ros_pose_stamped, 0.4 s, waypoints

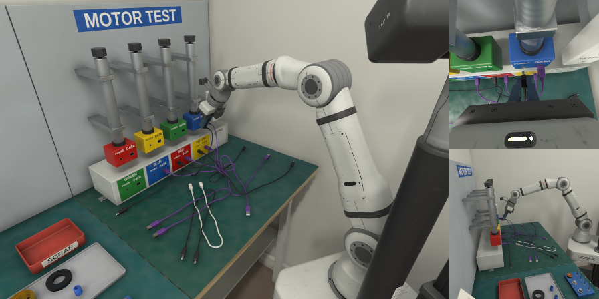R 696 267 177, 43 28 -86, 55 -84 0, 11. Base. Camera -268 484 616, 83 -26 -49, -30 -95 0
pose: {position: {x: 0.6964, y: 0.2666, z: 0.1772}, orientation: {x: -0.924, y: -0.275, z: -0.254, w: 0.074}}
gripper: {position: 0.0106}
base: {forward: 0.0000, left: 0.0000, turn_left: 0.000}

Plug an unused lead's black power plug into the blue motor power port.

pose: {position: {x: 0.6995, y: 0.2696, z: 0.1754}, orientation: {x: -0.924, y: -0.275, z: -0.255, w: 0.074}}
gripper: {position: 0.0000}
base: {forward: 0.0003, left: 0.0000, turn_left: 0.000}
